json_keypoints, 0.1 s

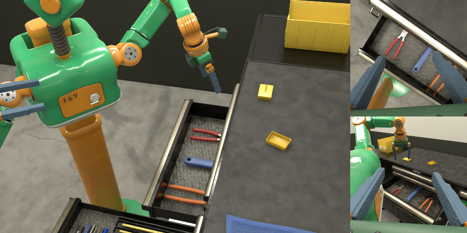R 214 -116 494, 13 99 -11, 98 -14 -11, 80. L 233 382 328, 3 28 -96, 99 -10 0, 80. Camera 1064 -138 1114, -66 31 -69, 48 87 -7
{"right": {"points": [198.2, -233.8, 507.2, 164.5, -108.5, 499.6, 262.9, -122.6, 488.7]}, "left": {"points": [228.9, 348.3, 443.4, 282.3, 377.3, 328.6, 182.8, 387.4, 328.3]}}

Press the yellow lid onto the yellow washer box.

{"right": {"points": [198.6, -233.4, 507.1, 164.7, -108.1, 499.5, 263.2, -122.1, 488.6]}, "left": {"points": [254.9, 377.1, 423.9, 301.9, 425.9, 313.0, 201.9, 422.8, 314.3]}}
